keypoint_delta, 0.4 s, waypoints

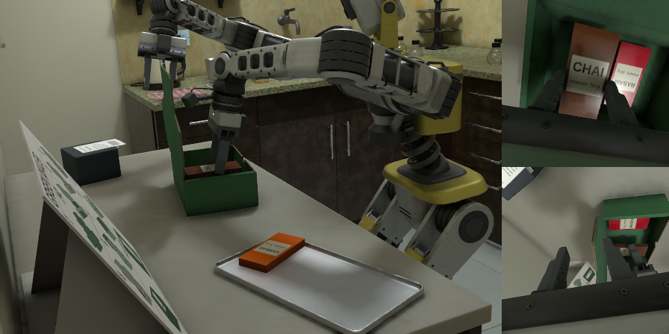R -236 222 1413, -11 88 -46, 94 24 23, 46. L -97 367 1212, -23 97 -6, -24 1 97, 55. Base. Camera 447, -2 30 95, 100 7 0

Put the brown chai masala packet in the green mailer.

R500500500 L500550500501499496499499505 B500500500
